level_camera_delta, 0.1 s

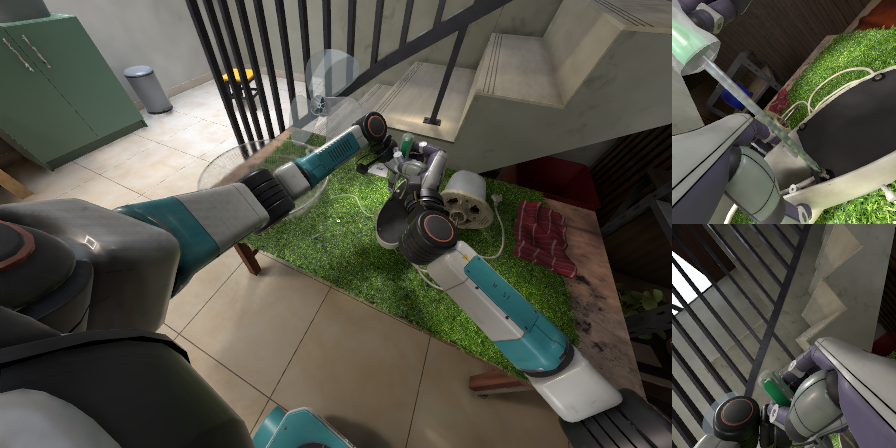R 148 269 433, -45 5 89, 86 -25 45, 13, tips 15 32 121, 21 61 123, 5 60 123, -12 60 119, -27 59 108. L 211 450 486, 24 97 8, -89 18 42, 71, tips 15 -6 122, 21 -96 121, 4 -88 123, -13 -86 120, -28 -88 105. Camera 544, 0 77 64, 100 0 0

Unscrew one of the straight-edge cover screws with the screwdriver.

R499501500503528504487t499524490i500484495m500498500r500496499 L500501500500500500485t503485499i500505501m500507500r500501500l500500500
